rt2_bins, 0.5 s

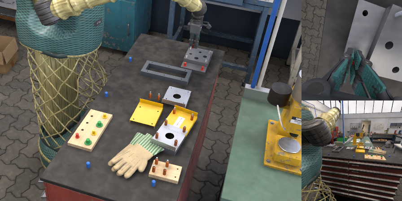R 631 362 49, 1 -1 -100, 21 -98 1, 5. Base. Camera 1363 -1543 1214, -36 69 -62, 86 50 7

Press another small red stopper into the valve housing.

0 128 128 107 128 128 128 255 128 128 128
